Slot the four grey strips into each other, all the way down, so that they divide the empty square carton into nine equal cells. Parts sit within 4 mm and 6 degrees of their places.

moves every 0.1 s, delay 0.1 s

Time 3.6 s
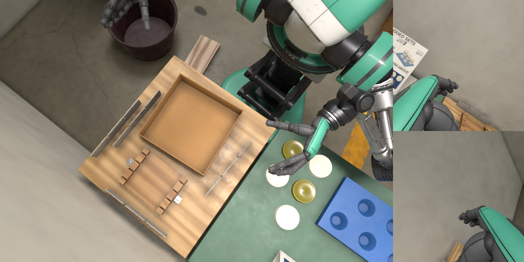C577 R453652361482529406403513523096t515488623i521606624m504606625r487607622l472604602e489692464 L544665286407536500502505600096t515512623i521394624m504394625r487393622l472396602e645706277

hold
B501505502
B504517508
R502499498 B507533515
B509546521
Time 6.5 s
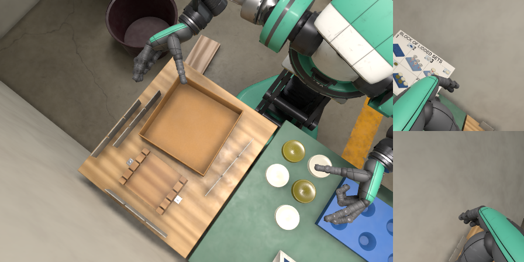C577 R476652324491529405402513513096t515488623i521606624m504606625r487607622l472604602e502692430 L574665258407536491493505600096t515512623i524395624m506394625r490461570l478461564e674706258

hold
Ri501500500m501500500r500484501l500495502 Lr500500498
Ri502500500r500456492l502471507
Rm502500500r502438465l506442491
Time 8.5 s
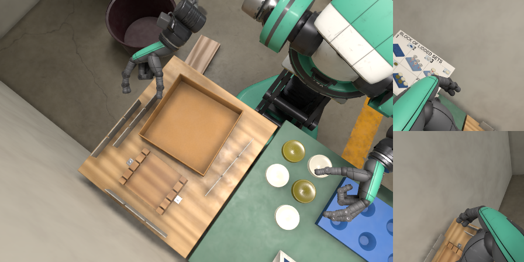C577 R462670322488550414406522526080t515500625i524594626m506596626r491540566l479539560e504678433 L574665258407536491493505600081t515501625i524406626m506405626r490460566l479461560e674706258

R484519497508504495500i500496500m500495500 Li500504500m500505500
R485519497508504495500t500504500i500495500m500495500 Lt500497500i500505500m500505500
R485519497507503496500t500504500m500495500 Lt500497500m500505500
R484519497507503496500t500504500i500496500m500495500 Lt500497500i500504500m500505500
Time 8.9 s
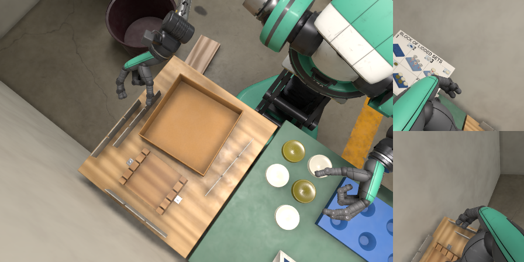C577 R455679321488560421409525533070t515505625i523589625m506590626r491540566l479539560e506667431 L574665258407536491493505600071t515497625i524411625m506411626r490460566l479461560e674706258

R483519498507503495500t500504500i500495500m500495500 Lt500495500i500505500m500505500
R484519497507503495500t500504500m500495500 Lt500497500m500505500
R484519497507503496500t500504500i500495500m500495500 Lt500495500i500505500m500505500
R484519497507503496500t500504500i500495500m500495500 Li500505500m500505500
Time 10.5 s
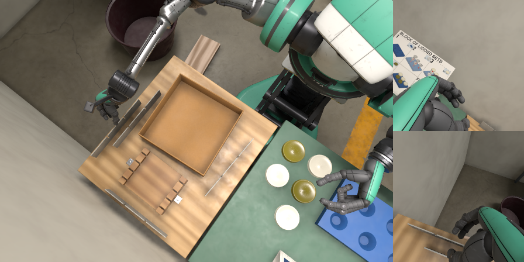C577 R426718317498590456426528561024t515526625i523565626m506565626r491540566l479539560e500655391 L574665258407536491493505600025t515475625i523434626m506435626r490460566l479461560e674706258

R495526500t500505499i500497499m500497499 Lt500498500i500501500m500500499r499500500l500501500
R499514501t501511497i499494498m500494498r499501498l500500498 Lm500499500l500501500
Rt500502500i501500500m500500499r499500500l500499500 Lm500498501l500500501
R500500500i500502501m500502501r500500501l500500501
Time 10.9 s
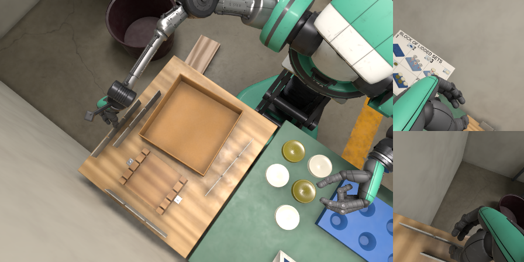C577 R424728317499591458427528563011t515534623i523560624m506560624r490540565l479539559e498660385 L574665258407536491493505600021t515471625i523436625m506436625r490460566l479462560e674706258

Rm500503501l500500501 Lr501500500
Ri500501500
R500503500t500499500
R499507499
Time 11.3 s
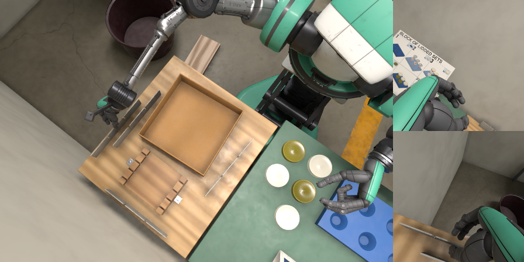C577 R424728317499591458427528563016t515532624i524562625m506562625r490540566l479539560e498660385 L574665258407536491493505600022t515472625i523436626m506435625r490460566l478461560e674706258

R499511499
R499513499
R500514499
R500513500
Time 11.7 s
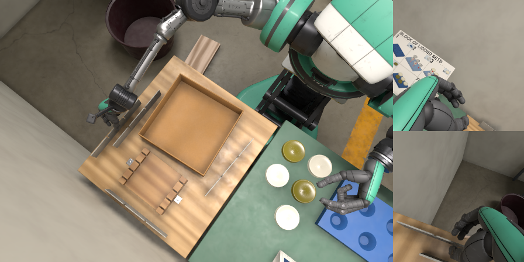C577 R423733317499591458427528563016t515531624i524562625m506562625r490540566l479539560e497662384 L574665258407536491493505600022t515472625i523436626m506435625r490460566l478461560e674706258

R500513500
R500513500
R500509500
hold
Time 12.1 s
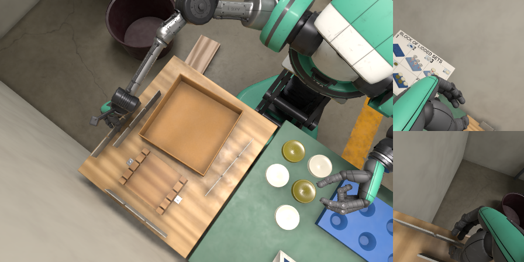C577 R423739317499591458427528563017t515531624i524562625m506562625r490540566l479539560e497664383 L574665258407536491493505600022t515472625i523436626m506435625r490460566l478461560e674706258

hold
Rt500502500i500499500m500498500
Rt500505500i500496500m500495500
hold
Rt500505500i500496500m500495500
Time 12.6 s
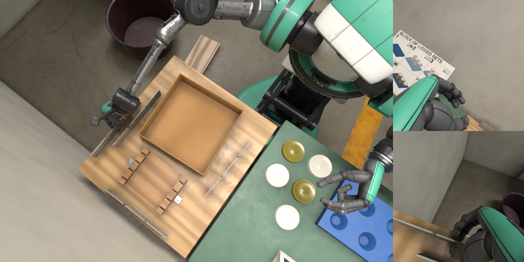C577 R423739317499591458427528563011t515534624i524560625m506559625r490540566l479539560e497664383 L574665258407536491493505600022t515472625i523436626m506435625r490460566l478461560e674706258

Rt500504500i500496500m500495500
Rt500504500i500496500m500495500
Rt500505500i500495500m500497500
Rt500499500i500495500m500500499
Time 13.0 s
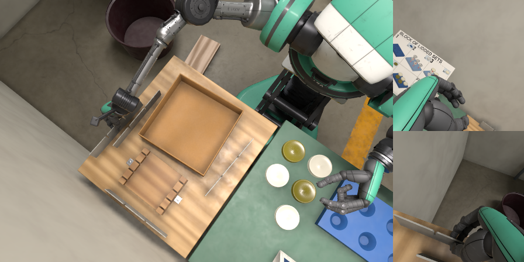C577 R423739317499591458427528563001t515538625i524555625m507554626r490540566l479539560e497664383 L574665258407536491493505600022t515472625i523436626m506435625r490460566l478461560e674706258

Rt500502499i500499500m500498499
Rt500507497i499499498m500496498r500500498l500500498
Rt501510497i499499499r500500497l501500497
hold
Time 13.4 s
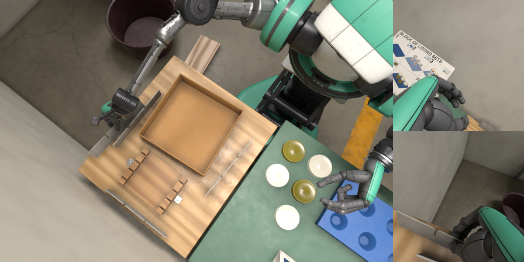C577 R423739317499591458427528563000t515539624i524554625m507553625r490540565l478539559e497664383 L574665258407536491493505600022t515472625i523436626m506435625r490460566l478461560e674706258

Rt501507498r500500497l501501497
Rt500506498i499496498m499496498r500500497
Rl500500498
R501498500i499497499r500500497l500500498
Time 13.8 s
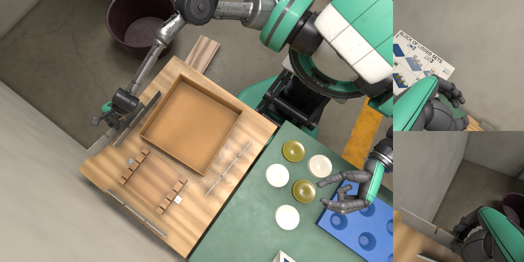C577 R423739317499591458427528563000t515539624i523554625m507553625r490540561l479540555e497664383 L574665258407536491493505600022t515472625i523436626m506435625r490460566l478461560e674706258

R500488500
R500474501
R500462501i500497499m500497499r499501499l500501498
R501456500
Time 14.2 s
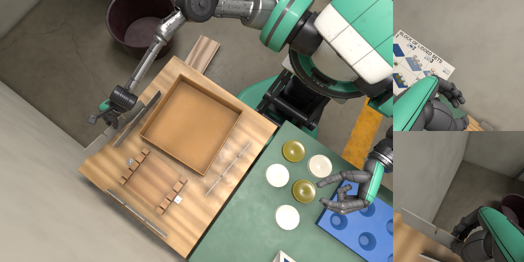C577 R423732317499591458427528563000t515539624i523555625m506553625r491540559l479540554e497663384 L573665258407536491493505600022t515472625i523436626m506435625r490460566l478461560e674706258

R503455500500498500500
R506456501500496500500r500501499
R513465503500491502500
R521477505500486504500
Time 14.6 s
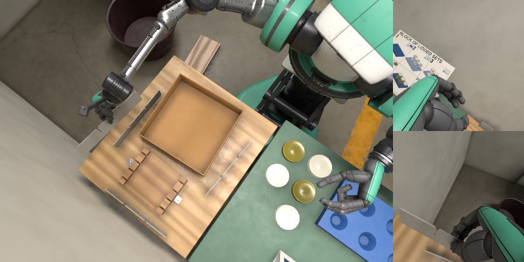C577 R425714317500591457425528560000t515539624i524554625m507553625r490541558l478541552e499657387 L574665258407536491493505600022t515472625i523436626m506435625r490460566l478461560e674706258

R525489506500483505500
R526496505499482504500
R526500504499482504500
R526500505499482504500
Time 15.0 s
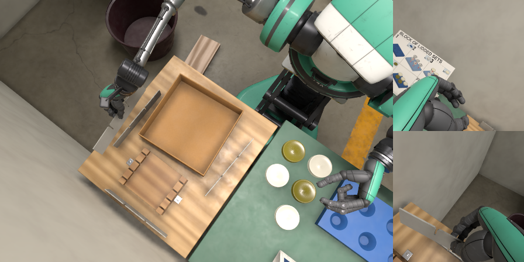C577 R436710319505590457411523539000t515539624i524554625m507553625r490541558l478541552e501654401 L574665258407536491493505600022t515472625i523436626m506435625r490460566l478461560e674706258

R526500505500482504500
R526499505499482504500
R526500505499482505500e503514529
R526500505499482505500
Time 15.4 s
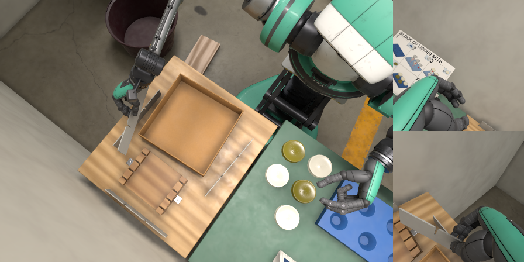C577 R448710321510590459402516511000t515539624i524554625m507553625r490541558l478541552e503660417 L574665258407536491493505600022t515472625i523436626m506435625r490460566l478461560e674706258

R526499504500482504500
R526499504500482504500
R526500505500482504500m499496498r500501499
R526500505499482504500
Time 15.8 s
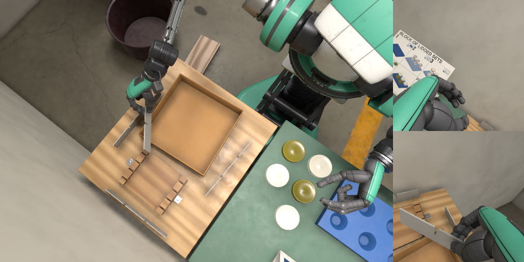C577 R458709322514591461401510487000t515539624i524554625m507553625r490541558l478541552e503667425 L574665258407536491493505600022t515472625i523436626m506435625r490460566l478461560e674706258

R526500505499482504500
R526500504499481504500
R526500504500481504500
R526500504500482504500
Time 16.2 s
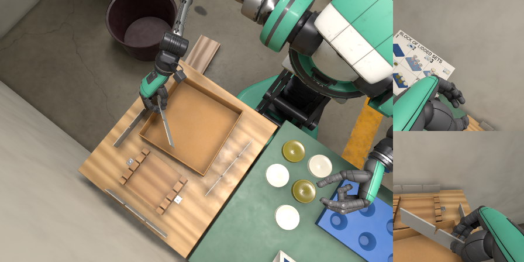C577 R470709324518591464408503461000t515539624i524554625m506553625r490542557l478541552e502688431 L574665258407536491493505600022t515472625i523436626m506435625r490460566l478461560e674706258

R526500505500482504500
R527500505499482504500
R526500505499482505500
R526500504500482505500
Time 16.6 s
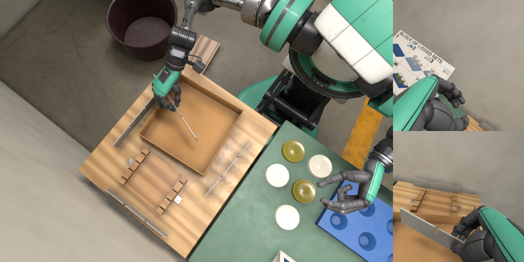C577 R481709326521592468421497439000t515539624i524554625m506553625r490542557l478541552e504708429 L574665258407536491493505600022t515472625i523436626m506435625r490460566l478461560e674706258

R526500504500482504500
R527501504500482504500
R526506504499482504500
R525513504499483504500
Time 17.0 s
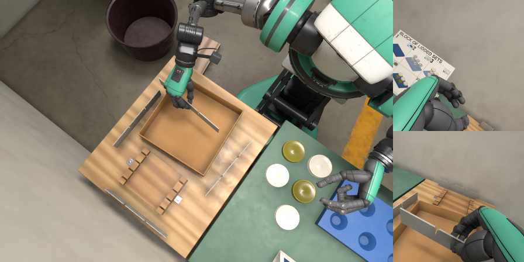C577 R492710328522594474440491420000t515539624i524554625m506553625r490542557l478541552e507715429 L574665258407536491493505600022t515472625i523436626m506435625r490460566l478461560e674706258

R517520503500488502500
R509522501500494501500
R503515500
R501506500500499500500
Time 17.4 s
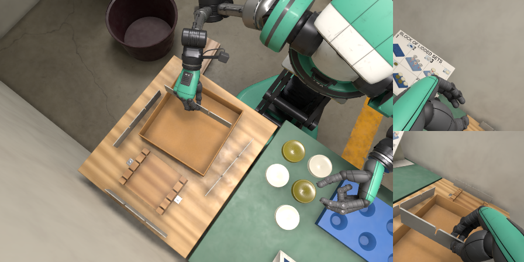C577 R498718329523594476453489412000t515539624i524554625m506553625r490542557l478541552e512724429 L574665258407536491493505600022t515472625i523436626m506435625r490460566l478461560e674706258

hold
hold
R500504499501501500500
R501509497
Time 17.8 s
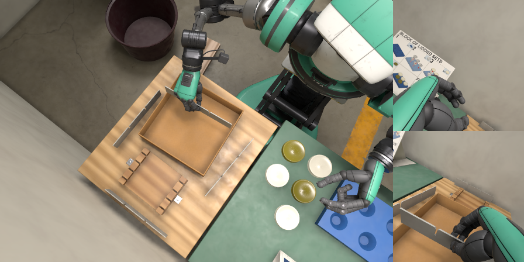C577 R499719329523594476454489412000t515539624i524554625m506553625r490542557l478541552e512725429 L574665258407536491493505600022t515472625i523436626m506435625r490460566l478461560e674706258

R501509498501501500500
R501507499
R500506500
R500508500
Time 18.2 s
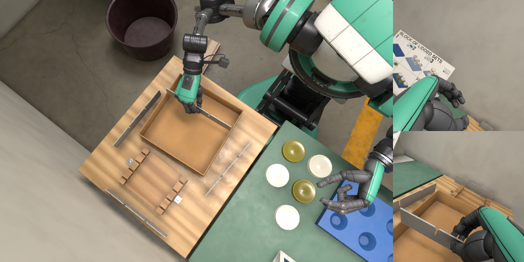C577 R499722328523595477453490413000t515539624i524554625m506553625r490542557l478541552e513726430 L574665258407536491493505600022t515472625i523436626m506435625r490460566l478461560e674706258

R500513500
R500519500
R500522501
R500523501
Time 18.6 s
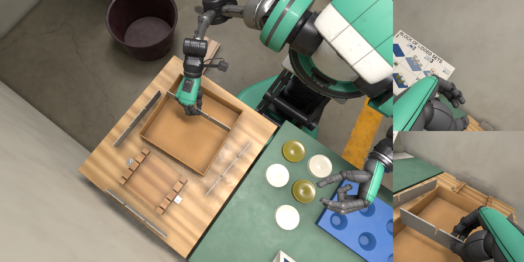C577 R499729328523595477452490413000t515539624i524554625m506553625r490542557l478541552e516729431 L574665258407536491493505600022t515472625i523436626m506435625r490460566l478461560e674706258

R500518500
R500513500
R500510500
R500507500
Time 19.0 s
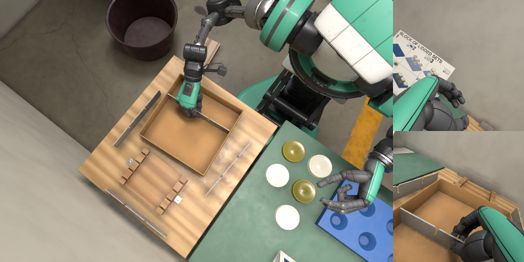C577 R499737328523595477452490413000t515539624i524554625m506553625r490542557l478541552e521733432 L574665258407536491493505600022t515472625i523436626m506435625r490460566l478461560e674706258

R500504500
hold
hold
Rt500504499
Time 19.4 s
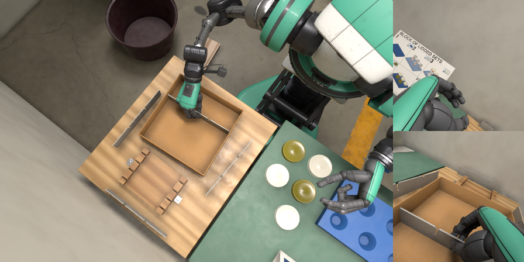C577 R499738328522595477452490413000t515539624i524554625m506553625r490542557l478541552e521733433 L574665258407536491493505600022t515472625i523436626m506435625r490460566l478461560e674706258

Rt500501500i500499500m500499500
Rt500499500i500501500m500501500
Rt500499500i500502500m500502500
Rt500498500i500502500m500502500
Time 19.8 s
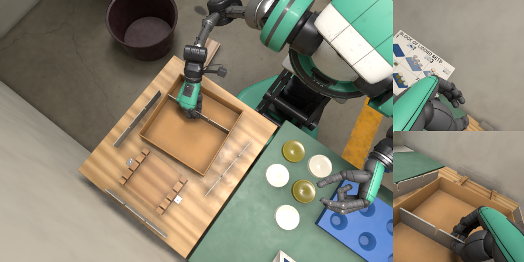C577 R499738328522595477452490413001t515538624i524555625m506553625r490542557l478541552e521733433 L574665258407536491493505600022t515472625i523436626m506435625r490460566l478461560e674706258

Rt500498500i500503500m500503500
Rt500494500i500506500m500507500r500499501l500500501
Rt500493500i500508500m500509500r500499502
Rt500494500r500498506l500499505
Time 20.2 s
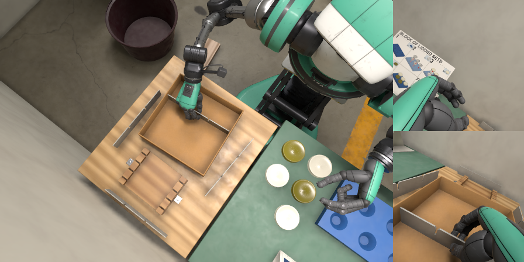C577 R499738328523595477452490413010t515534624i524560625m506559625r490542558l478541552e521733433 L574665258407536491493505600022t515472625i523436626m506435625r490460566l478461560e674706258

Rt500496500
Rr500500504
Rr500501503l500500502
Rm500501500r500500502l500500502
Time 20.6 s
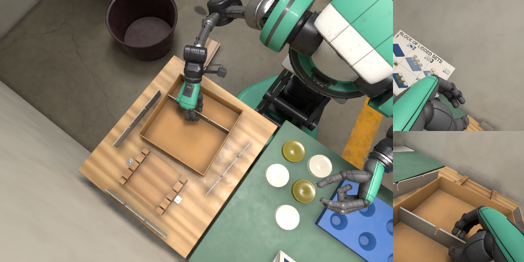C577 R499738328523595477452490413020t515529624i524565625m506564625r490540563l478540557e521733433 L574665258407536491493505600022t515472625i523436626m506435625r490460566l478461560e674706258

Rr500500502
hold
Rr500500501
Rl501499501
R500497500
R500486500
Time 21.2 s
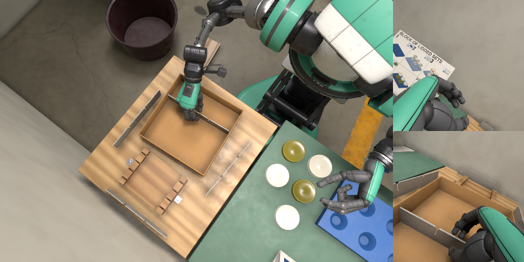C577 R499738328523595477452490413021t515529624i524565625m506565625r490540566l479539559e521733433 L574665258407536491493505600022t515472625i523436626m506435625r490460566l478461560e674706258

R500473500
R501464500
R500461498
R494464489500502503500e473467493
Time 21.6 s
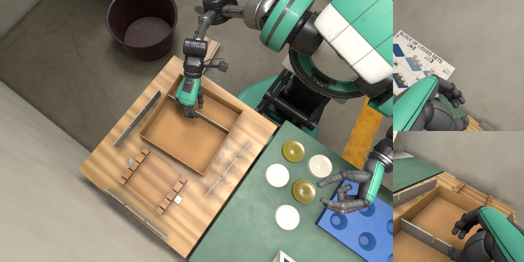C577 R499726328522595477452490413021t515529624i524565625m506565625r490540566l479539560e516729431 L574665258407536491493505600022t515472625i523436626m506435625r490460566l478461560e674706258

R488471478499503505500
R484482471499504507500
R483493469499504508500
R481498469498505508500e484478484
